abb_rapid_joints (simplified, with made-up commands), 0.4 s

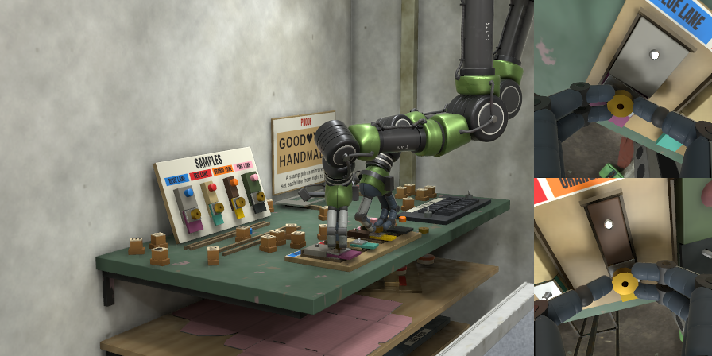R joints -66 14 72 11 -50 162, 278 266 36, -1 -5 -100, -17 -98 5, 18, tips 0 -18 129, 12 17 130, -12 17 130. L joints 58 -9 99 32 -108 63, 279 445 35, -3 5 -100, 43 -90 -6, 16, tips 0 17 129, 12 -16 130, -12 -17 131. Torso joints 816. Base. Camera -493 1823 435, 56 -81 -16, -82 -57 -1
T_ROB_R: MoveAbsJ [-66.3,13.9,72.3,10.9,-50.4,161.9], v10, fine, tool0;
T_ROB_R: g_MoveTo 18.1;
T_ROB_R: Set_thumb [0.0,-18.2,128.9];
T_ROB_R: Set_index [11.5,16.7,130.3];
T_ROB_R: Set_middle [-11.5,17.3,130.3];
T_ROB_L: MoveAbsJ [57.7,-8.6,98.6,32.1,-108.3,63.2], v10, fine, tool0;
T_ROB_L: g_MoveTo 16.3;
T_ROB_L: Set_thumb [0.0,16.9,129.4];
T_ROB_L: Set_index [11.5,-16.3,130.2];
T_ROB_L: Set_middle [-11.5,-16.6,130.8];
Set_torso [815.7];
Set_base [0.0,0.0,0.0];

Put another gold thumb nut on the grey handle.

T_ROB_R: MoveAbsJ [-62.7,17.5,67.9,32.8,-66.1,115.5], v300, fine, tool0;
T_ROB_R: g_MoveTo 23.8;
T_ROB_R: Set_thumb [0.0,-20.8,128.7];
T_ROB_R: Set_index [11.5,19.2,130.3];
T_ROB_R: Set_middle [-11.5,19.9,130.3];
T_ROB_L: MoveAbsJ [59.6,-13.3,103.4,36.7,-90.0,90.3], v50, fine, tool0;
T_ROB_L: g_MoveTo 24.4;
T_ROB_L: Set_thumb [0.0,20.5,128.8];
T_ROB_L: Set_index [11.5,-20.5,129.3];
T_ROB_L: Set_middle [-11.5,-20.6,129.8];
Set_base [0.1,-0.2,0.0];
